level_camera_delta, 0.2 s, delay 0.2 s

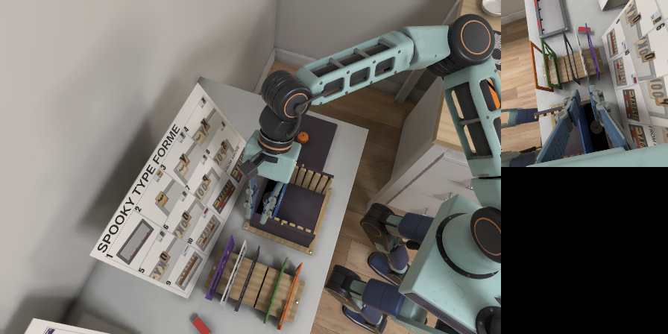R 8 719 212, -16 88 -45, -93 1 36, 20. Base. Camera 892, -1 91 40, 100 1 0

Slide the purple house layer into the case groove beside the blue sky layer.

R441502429500500501500 B500500500
